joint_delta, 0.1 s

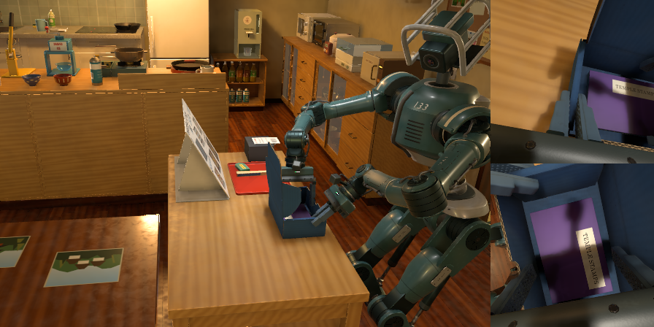R joints 72 20 -82 87 -101 74 -25, 478 12 138, 2 30 -95, 100 0 2, 104. L joints 76 41 -109 128 -163 82 103, 445 129 138, 73 0 -69, 0 -100 1, 9. Torso joints 354. Base. Camera 864 1282 847, -15 -90 -40, -99 16 3

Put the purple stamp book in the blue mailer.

R528507517517525531509500 L500497500498500503501497 B500500500
